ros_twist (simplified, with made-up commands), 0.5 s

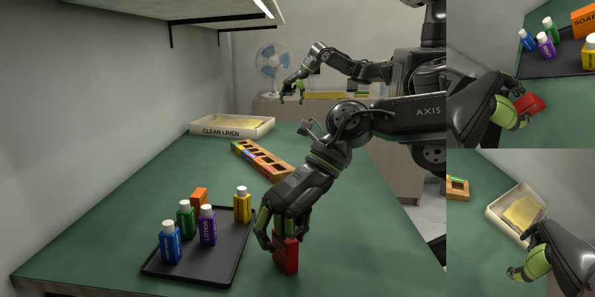R 441 -284 149, 1 0 -100, 100 1 1, 41, tips 15 8 124, 15 85 125, 6 44 74, -10 40 66, -21 39 59. L 317 561 60, 1 0 -100, -78 -63 -1, 41, tips 15 -20 124, 23 -76 125, 6 -76 125, -10 -40 66, -21 -39 60. Base. Camera 237 1017 382, 36 -88 -32, -93 -36 -5

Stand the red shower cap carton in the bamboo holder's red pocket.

right_twist: {linear: {x: 0.000, y: 0.000, z: 0.000}, angular: {x: 0.00, y: 0.00, z: 0.00}}
right_gripper: {position: 0.041}
right_thumb: {thumb_x: 0.000, thumb_y: 0.000, thumb_z: 0.000}
right_index: {index_x: 0.000, index_y: 0.000, index_z: 0.000}
right_middle: {middle_x: 0.000, middle_y: 0.000, middle_z: 0.000}
right_ring: {ring_x: 0.000, ring_y: 0.000, ring_z: 0.000}
right_little: {little_x: 0.000, little_y: 0.000, little_z: 0.000}
left_twist: {linear: {x: 0.001, y: 0.000, z: -0.016}, angular: {x: 0.00, y: 0.00, z: 0.00}}
left_gripper: {position: 0.027}
left_thumb: {thumb_x: 0.000, thumb_y: -0.007, thumb_z: 0.000}
left_index: {index_x: 0.000, index_y: 0.017, index_z: 0.000}
left_middle: {middle_x: 0.000, middle_y: 0.016, middle_z: 0.000}
left_ring: {ring_x: 0.000, ring_y: 0.000, ring_z: 0.000}
left_little: {little_x: 0.000, little_y: 0.000, little_z: 0.000}
cmd_vel: {linear: {x: 0.000, y: 0.000}, angular: {z: 0.000}}
